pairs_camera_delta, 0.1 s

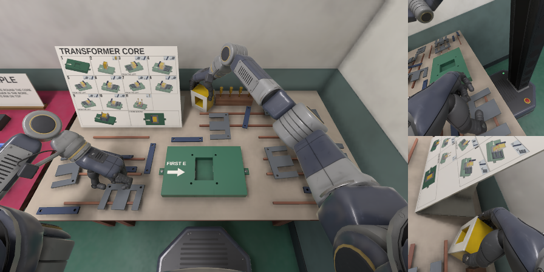R -9 -181 748, 0 57 82, -84 -45 31, 76, tips 16 5 125, 21 96 126, 4 94 125, -13 94 122, -28 96 106. L -263 157 509, -1 81 59, -100 -2 2, 28, tips 16 -18 107, 16 -77 108, 6 -44 74, -10 -40 66, -21 -39 60. Base. Head 0 55. Camera 592, 0 -57 -82

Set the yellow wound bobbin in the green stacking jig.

R: position x=+0 y=+0 z=-1 rotation rx=+0.1 ry=-0.1 rz=+0.1 grip=-15 thumb thumb_x=+1 thumb_y=+26 thumb_z=-2 index index_x=+0 index_y=-8 index_z=+1 middle middle_x=+0 middle_y=-8 middle_z=+0 ring ring_x=+0 ring_y=-4 ring_z=+0 little little_x=+1 little_y=-4 little_z=+2 | L: position x=+0 y=+0 z=+0 grip=+1 thumb thumb_x=+0 thumb_y=+0 thumb_z=+0 index index_x=+0 index_y=+0 index_z=+0 middle middle_x=+0 middle_y=+0 middle_z=-1 ring ring_x=+1 ring_y=+0 ring_z=+0 little little_x=+1 little_y=+0 little_z=+0 | base forward=+0 left=+0 turn_left=+0.0
